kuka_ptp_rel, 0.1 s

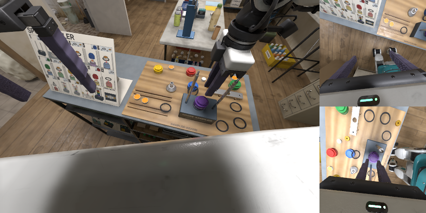R joints 127 51 -117 123 -69 81 -12, 368 -212 180, 0 0 -100, -97 25 0, 31. L joints 150 49 -114 123 -46 92 -110, 301 197 307, 0 0 -100, 7 -100 0, 128. Torso joints 375. Base. Head -6 60. Camera 136 -7 487, 49 -5 -87, -10 -99 0

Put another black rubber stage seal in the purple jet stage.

R: PTP_REL {A1 0.31, A2 -0.88, A3 -1.01, A4 -2.94, A5 0.51, A6 -0.06, A7 5.05}
R: GRIP(65.6)
L: PTP_REL {A1 -0.04, A2 -0.01, A3 -0.03, A4 0.02, A5 -0.04, A6 -0.05, A7 0.00}
